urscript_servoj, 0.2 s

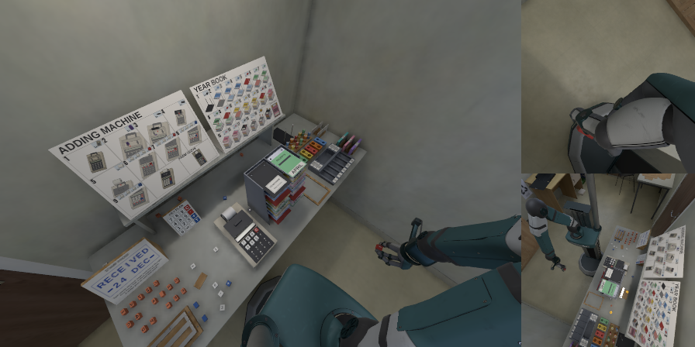R joints 13 22 138 20 80, 390 -40 199, 3 60 -80, -3 -80 -60, 0, tips 54 48 116, 20 48 121, 5 37 105. Torso joints 768. Base. Camera -2 218 910, 46 36 -81, 62 -79 0
servoj([0.2283, 0.3784, 2.4041, 0.3527, 1.3877])
rq_move(255)
set_thumb([0.054, 0.048, 0.116])
set_index([0.020, 0.048, 0.121])
set_middle([0.005, 0.037, 0.105])
set_torso([0.768])
set_base([0.000, 0.000, 0.0000])

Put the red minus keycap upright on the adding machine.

set_thumb([0.053, 0.048, 0.116])
set_middle([0.005, 0.038, 0.105])
set_base([-0.013, -0.001, 0.1065])
